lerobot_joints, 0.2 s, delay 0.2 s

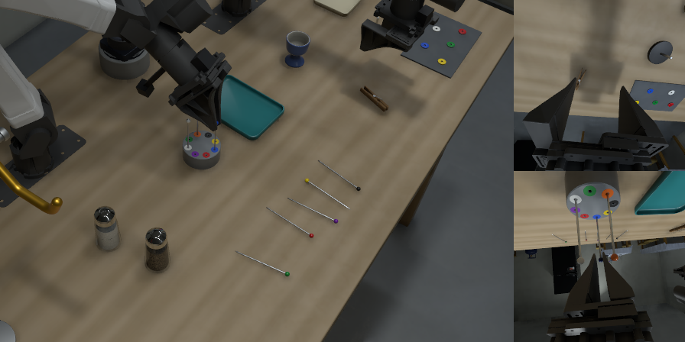R joints 56 -17 135 21 124 28, 296 -89 902, 77 14 -62, -23 97 -6, 12. L joints 1 25 77 79 91 -1, 397 297 909, -1 1 -100, 3 100 1, 75. Camera 773 -740 1776, -32 55 -78, 80 59 9
{"right_j1.pos": 56.4, "right_j2.pos": -17.4, "right_j3.pos": 134.8, "right_j4.pos": 21.3, "right_j5.pos": 124.4, "right_j6.pos": 28.2, "right_grip.pos": 16, "left_j1.pos": 0.9, "left_j2.pos": 25.2, "left_j3.pos": 76.5, "left_j4.pos": 79.2, "left_j5.pos": 90.7, "left_j6.pos": -0.6, "left_grip.pos": 100}

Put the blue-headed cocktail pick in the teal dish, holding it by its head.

{"right_j1.pos": 56.4, "right_j2.pos": -17.4, "right_j3.pos": 134.8, "right_j4.pos": 21.3, "right_j5.pos": 124.4, "right_j6.pos": 28.1, "right_grip.pos": 3, "left_j1.pos": 0.9, "left_j2.pos": 25.2, "left_j3.pos": 76.5, "left_j4.pos": 79.2, "left_j5.pos": 90.7, "left_j6.pos": -0.6, "left_grip.pos": 100}
